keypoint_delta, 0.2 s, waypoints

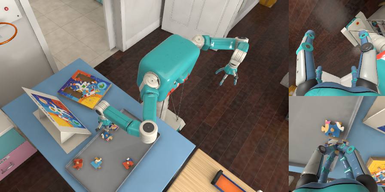R -185 1185 595, -1 100 1, -40 -1 92, 7, tips 0 -10 123, 11 0 124, 0 10 124, -10 0 123. L 623 1066 925, 0 100 0, -65 0 -76, 126, tips 0 73 123, 73 0 123, 0 -73 123, -73 0 123. Base. Camera 1277, 4 82 58, 100 -5 0

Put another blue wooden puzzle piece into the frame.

R498499564497500506501500492t500508496i487500493m500487493r512500493 L500500500500500500500500500 B500500500
